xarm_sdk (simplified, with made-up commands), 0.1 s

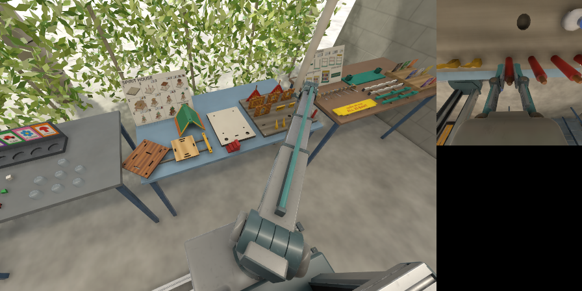R 634 -626 53, 0 0 -100, 1 -100 0, 16. Base. Camera 25 144 832, 58 -21 -79, -34 -94 0
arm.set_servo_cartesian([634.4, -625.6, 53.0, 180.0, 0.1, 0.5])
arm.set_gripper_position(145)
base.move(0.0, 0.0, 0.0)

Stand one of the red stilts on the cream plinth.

arm.set_servo_cartesian([634.4, -625.6, 57.9, 179.9, 0.0, 0.5])
arm.set_gripper_position(0)
